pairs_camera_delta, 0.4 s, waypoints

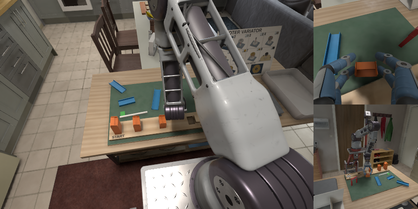R 104 -4 807, 13 -12 98, 98 14 -11, 42, tips 18 -29 147, 18 28 147, -18 32 148, -18 -32 147. Base. Head -8 55. Camera 736, 0 -57 -82

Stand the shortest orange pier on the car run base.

position x=+23 y=+6 z=-24 rotation rx=+0.0 ry=+9.8 rz=+14.2 grip=+1 thumb thumb_x=+0 thumb_y=+0 thumb_z=+0 index index_x=+0 index_y=+0 index_z=+0 middle middle_x=+0 middle_y=-8 middle_z=-2 ring ring_x=+0 ring_y=+8 ring_z=-2 | base forward=+0 left=+0 turn_left=+0.0
